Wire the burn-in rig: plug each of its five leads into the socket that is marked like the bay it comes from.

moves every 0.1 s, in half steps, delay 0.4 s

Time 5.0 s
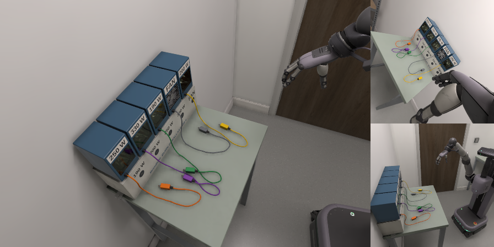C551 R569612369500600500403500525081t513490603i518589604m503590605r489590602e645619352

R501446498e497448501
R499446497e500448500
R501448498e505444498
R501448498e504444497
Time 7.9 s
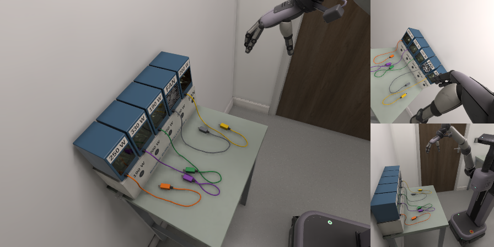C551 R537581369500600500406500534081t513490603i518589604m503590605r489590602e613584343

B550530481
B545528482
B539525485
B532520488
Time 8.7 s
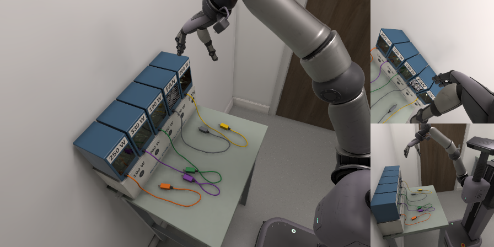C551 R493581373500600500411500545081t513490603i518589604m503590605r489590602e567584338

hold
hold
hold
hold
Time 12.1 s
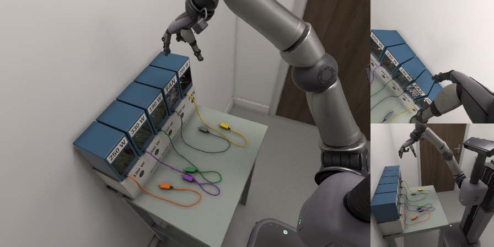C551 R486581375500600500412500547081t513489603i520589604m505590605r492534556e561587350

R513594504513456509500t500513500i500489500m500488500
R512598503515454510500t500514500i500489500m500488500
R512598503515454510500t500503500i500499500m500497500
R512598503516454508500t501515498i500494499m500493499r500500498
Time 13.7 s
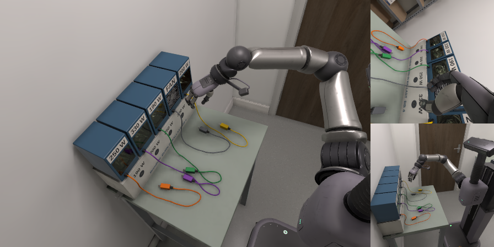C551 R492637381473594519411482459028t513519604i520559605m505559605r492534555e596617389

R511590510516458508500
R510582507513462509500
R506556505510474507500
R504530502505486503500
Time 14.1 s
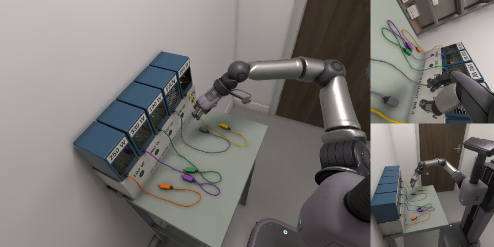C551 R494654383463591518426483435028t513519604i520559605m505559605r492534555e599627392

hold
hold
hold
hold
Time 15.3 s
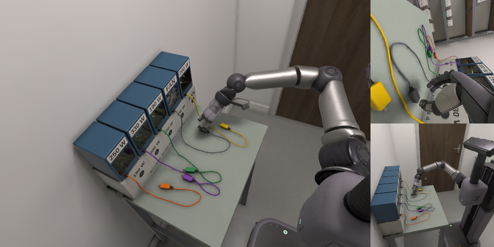C551 R496669385454587516444486418028t513519604i520559605m505559605r492534555e600633394

R499534497
R499536497
R499536497
R501534498
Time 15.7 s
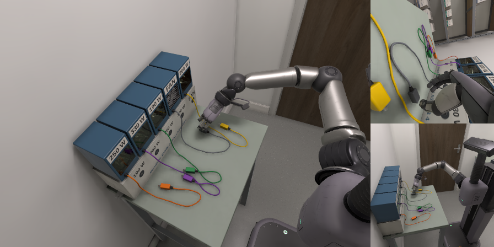C551 R496669385454587516444486418028t513519604i520559605m505559605r492534555e600633394

R501526498
hold
hold
hold
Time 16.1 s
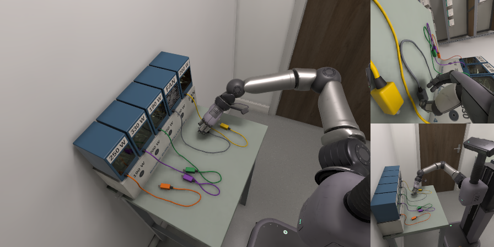C551 R495676385454587516444486418028t513519604i520559605m505559605r492534555e600634394

hold
Rt501504501i500495500m500495500
hold
Rt501504500i500495500m500495500
Rt502506500i500495500m500495500
Ri500495500m500495500
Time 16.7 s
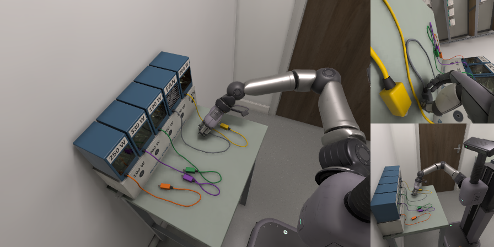C551 R496678385454587516444486418028t511519604i520559605m505559605r492534555e600635394

Rt502505500i500495500m500495500
Rt502500500i500494500m500500499
R498502499i500494500
Rt502505499i500497499m500497499
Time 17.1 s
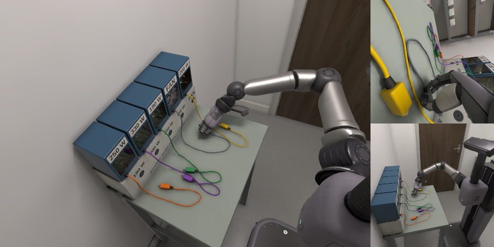C551 R496678385454587516444486418018t511523604i520554605m505554605r492534555e600635394

Rt501511497i499496498m500494499r499500499
Rt502517495i499494497m499492498r500500497
Rt502517495i499492497m499492497
R500488500
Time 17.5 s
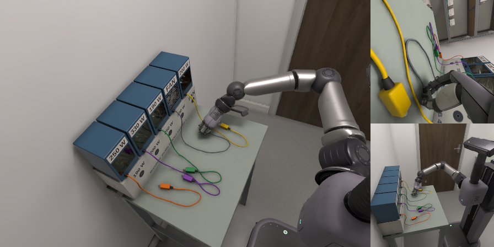C551 R495678385454587516444486418016t512523605i520550606m505552605r492534555e600635394

R500460500r500500498
R500428500t501514496i499493498m500493497r500500498
R501404498t501511497i499494498m500494498r500500498
R514398507500498500500r500500498
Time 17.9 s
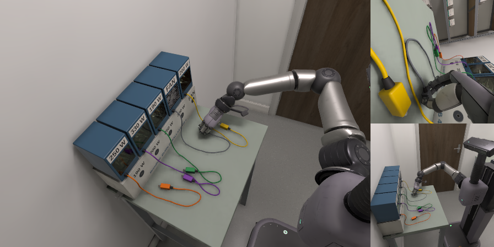C551 R495678385454587516444486418013t512525604i520550606m505551605r492534553e600635394

R534402521500494500500t501512497r500500498
R559422542500492500500m500494497r500501498
R580454559500488500500
R569488572500488500500t501514496m500493497
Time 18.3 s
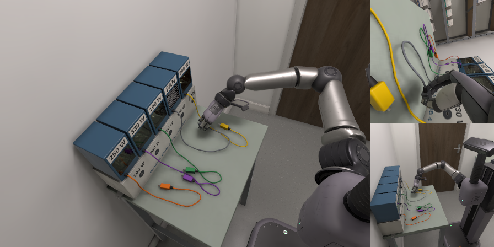C551 R496669385454587516444486418013t512525605i521550606m505551605r492534551e600633394

R535520578500488500500t501515496i498494498m499493497r499501499
R492538572t502517495i498493498m499492497
R461544557t501512497i499495499m499494498
R457536537i499495498r500501499
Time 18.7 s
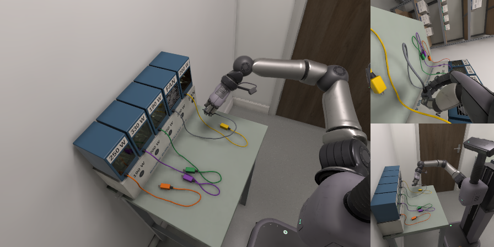C551 R502656390454587515447486416013t512525605i521549606m506550605r492534549e605633393

R472522517
Rm500494497
hold
hold
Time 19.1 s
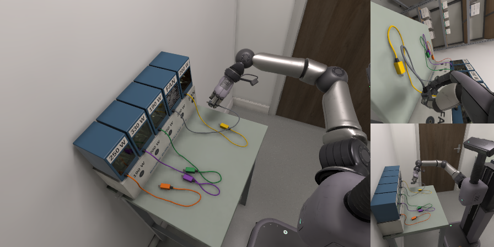C551 R506660403453587511453485413013t511525605i520550606m505551606r491535548e603633393

hold
R483496507502498501500
R466496515502496501500
R454496522501496503500
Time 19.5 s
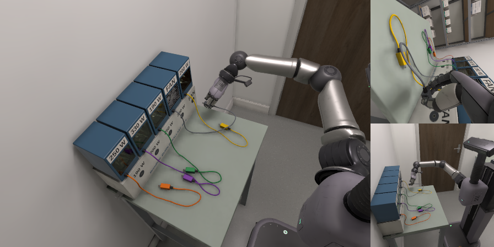C551 R502663406453587511452486413013t511525605i520550605m506550605r491536547e599632394

R454498522501496503500e444498501
R463498517
R473498514
R481500511502500501500
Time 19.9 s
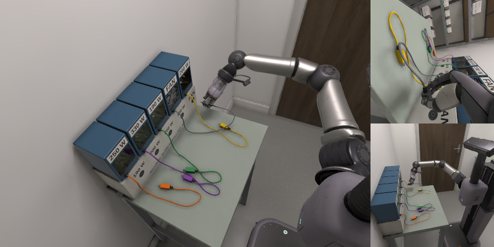C551 R500662407452587511453486413013t511525605i520550605m506550605r491536547e596631394

R485498508
hold
Rt500514496m499493497
R495500502t500515495i499494498
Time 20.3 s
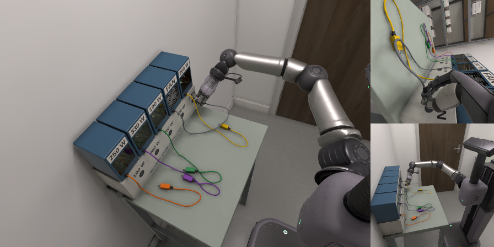C551 R493662411451587511455486412013t511525605i520550605m506550605r491536547e588631394

Rt500516495i499493498m499492497
Rt499516495m499492496
hold
R494500504t500522492i498490496m499488494
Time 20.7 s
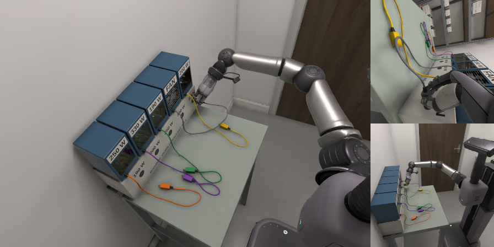C551 R492662412451587511455486412013t512525605i520550605m506550605r491536547e585630393

R490500506t500524490i498489496m499487494
R487500509502498501500t501525490
R484502510
R484502510501498503500i497489496
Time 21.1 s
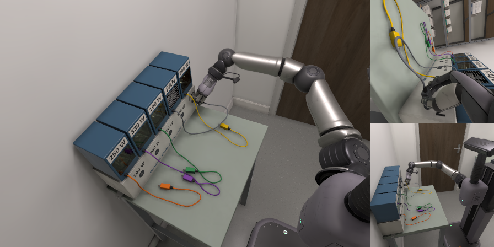C551 R492662412451587511455486412012t512525605i520550606m505550605r491536547e585631393

R480504513t499524491
R480504513501500503500
Rt502524490i498487495m499488495
hold
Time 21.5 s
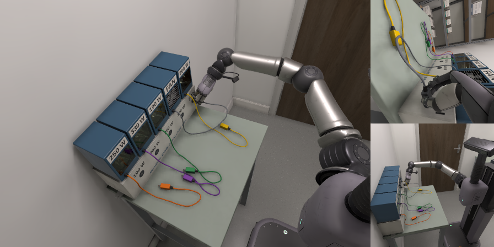C551 R491662412451587511456486411012t513526605i521550605m506550605r491536547e584630393

hold
hold
hold
R486506511t500527487i496484493m498486493
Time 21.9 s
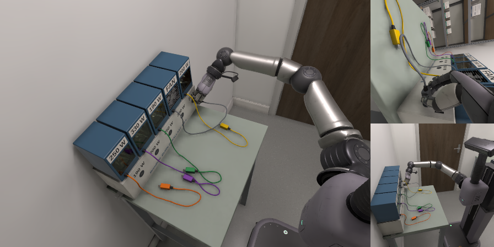C551 R491662413450586510457486411011t514527605i520550606m506551605r491536547e582631393

Rt502537479i495478490m498480489
R485506513t502538478
R488506512502502501500t502538477i495477489
Ri497476489
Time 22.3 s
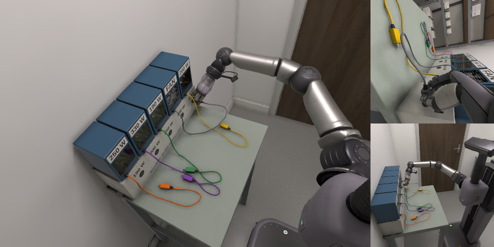C551 R490662413450586510458485411011t517527604i522551606m506551605r491536547e581631393

R487504514
R487504514
R486504515
R485506517
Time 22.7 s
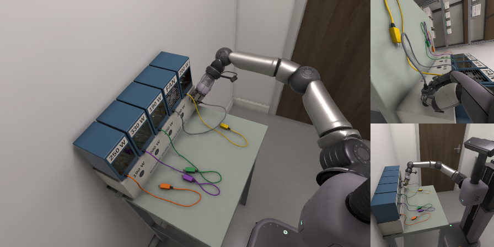C551 R490662413450586510458486410010t517529604i519552606m505551605r491536547e581631393

R484506519
R483506521
R482506522
hold
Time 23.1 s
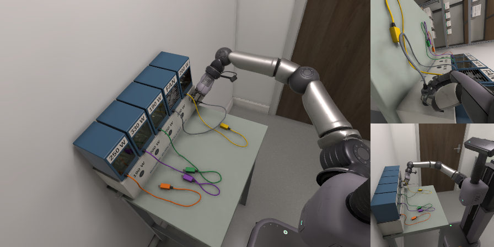C551 R490662413450586509458486410010t517529604i521552606m505551605r491536547e580631393

hold
hold
R491502509t501529485i496481493m499483492
R497500501t500511496i499493498m500494498
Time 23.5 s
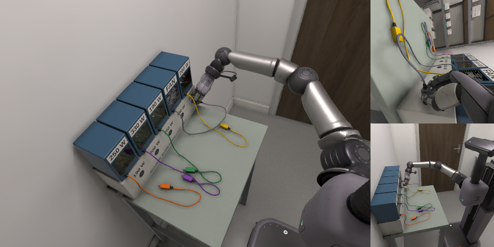C551 R490662414450586509459486410010t517529604i521552606m505552605r491536547e579631393

R499498497t500499500i500501500m500501500
R503494495t500498500i500502500m500502500
R513478486499506497500t500497500i499503500m499503500
R525456477498510495500t500497500i500504500m500504500
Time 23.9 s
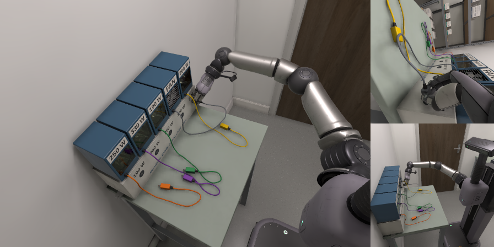C551 R490662414450586509459486410011t517529604i521553606m505552605r491536547e579631393

R528434476t498492500i499506499m500506500r500499504
R520426481499506497500t496492500i499504499m500504500
R509444491499502497500t496495500r500499504
Rt497499500r500499504
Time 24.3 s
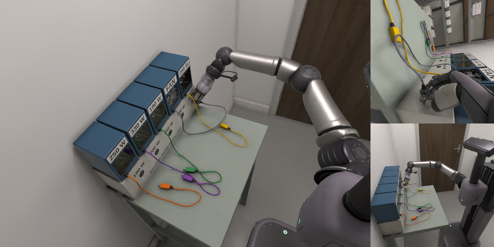C551 R491661413451586511456486411018t517525604i521556606m505555605r491536547e583630393

Rr500499504
R501496498i500499500r500499504
hold
hold
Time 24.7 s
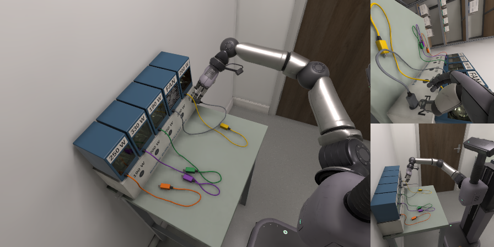C551 R494650410453587512453486413029t514518604i520560605m505560606r491535551e587626393

R517498475t500503500i500499500m500498499
R534500450t501513497i499494499m500493498r500500498
R543500416t500505499i500497499m500497499r501500500
R539502392503500499500t501514496i499492498m500493498r500500498
R514506376504500497500t499494502i501502501m500503501r500500501
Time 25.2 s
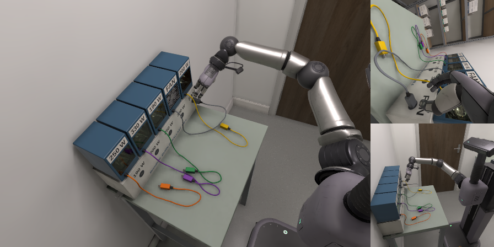C551 R494650410453587511453486413028t513519604i520560605m505560606r491534555e587626392

R488510369506498496500t499493502
R466512370506498496500
R456514372506498496500i500502500e468476498
R453516372506498496500
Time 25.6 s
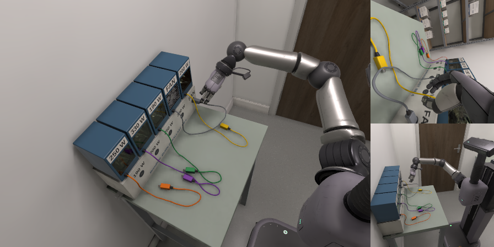C551 R500650399453587512453487413014t513528603i519555604m505555604r492534555e598628393

R453516372505498498500
R452514372505498498500
R452514372506498496500
R452514372506498496500
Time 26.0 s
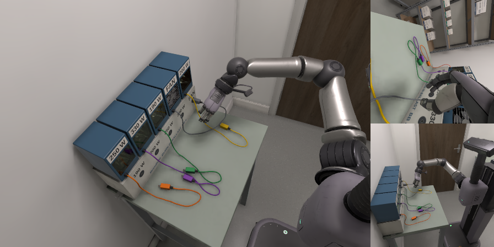C551 R496652378455588515453491412024t512521604i520557605m505558605r492534555e598625392

R454518375506498496500
R458536386505498498500
R465554403505498498500
R475570432e439480466
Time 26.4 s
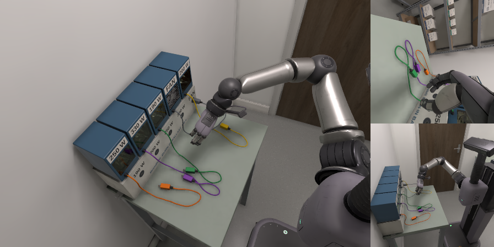C551 R488655356457588518453495412024t512521605i520558605m505558605r492534555e587617389

R486572460e455494478
R495552482e474502489
R499526493e488502497
hold
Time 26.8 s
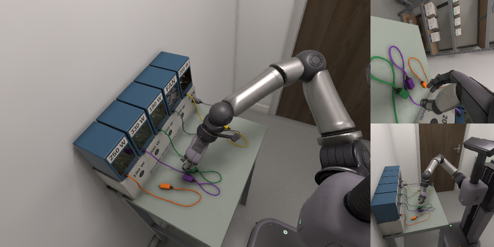C551 R481660337458588521454499411025t512521605i520558605m505558605r492534555e573607382

hold
hold
R501514498
R501528498
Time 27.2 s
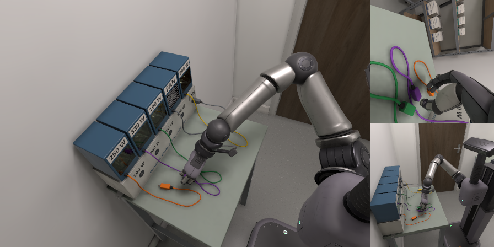C551 R479670332458588521454500411025t512521605i520558605m505558605r492534555e567606379

R501540498
R499540497500502500500
R499528497
R501514498
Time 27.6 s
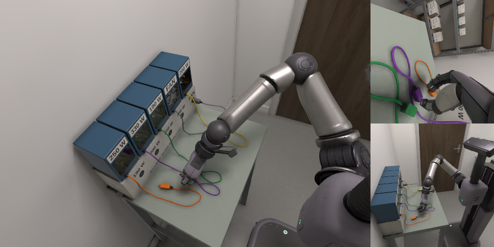C551 R479671332458588521455500411025t512521605i520558605m505558605r492534555e567607379

hold
hold
hold
hold
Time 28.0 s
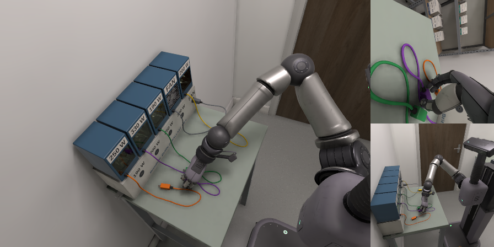C551 R479677332458588522454500411025t512521605i520558605m505558605r492534555e565606377

Rt500506500i500496500m500495500
hold
Rt500506500i500495500m500495500
Rt500505500i500495500m500495500
Rt500500499i500495500m500499500
Ri500495500
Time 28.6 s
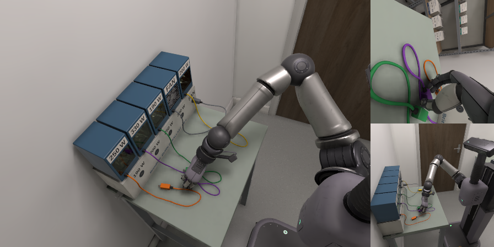C551 R479677332458588521454500411021t512523605i520557605m505556605r492534555e565606377

Rt501507498i500498499m500497498
Rt501513497i500497499m500495498r500500498
Rt502518495i499495498m500493497
Rt502516495i499494498r500500497
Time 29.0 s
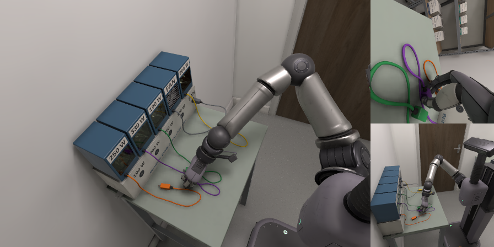C551 R479677332458588521454500411015t512525605i520553606m505553606r492534555e565606377

R499492497t501514495m499492497
R499476497r500500498
R498458499t501512496i499494498m499493497r500500498
R499448497t501510497i499495498m500495498r500500498
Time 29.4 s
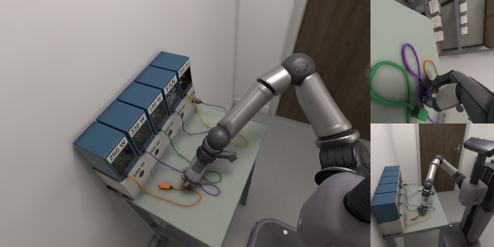C551 R479677332458588521454500411013t513527604i520553605m506553605r492534554e565606377

R501456498r500500498
R501472498r500500498
Ri500495499r500501498
hold
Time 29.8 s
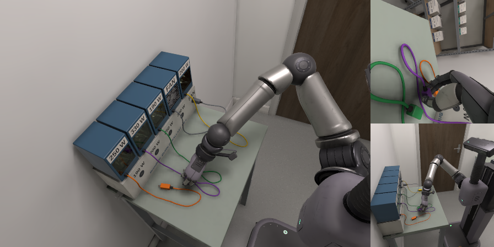C551 R479673332458588522454500411013t513528604i520553605m505553605r492534551e566606378

hold
Rt500510497r500501499
R499496497
R500474500
